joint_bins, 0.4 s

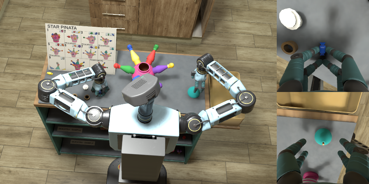R joints 127 69 -124 114 -79 86 36, 425 -306 984, 0 0 -100, -100 -8 0, 84, tips 19 -50 131, 19 50 131, -19 49 131, -19 -50 131. L joints 109 70 -122 127 -93 75 4, 378 260 889, 0 0 -100, 62 -78 0, 12, tips 18 13 131, 19 -15 131, -19 -8 128, -19 6 128. Torso joints 677. Base. Camera -635 45 2566, 53 -1 -85, 5 -100 4

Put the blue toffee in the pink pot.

128 128 128 128 128 128 128 191 128 128 128 128 128 128 128 128 128 128 128 128 148 129 151 125 165 158 122 0 128 127 128 128 128 128 128 128 128 128 128 128 128 128 128 128
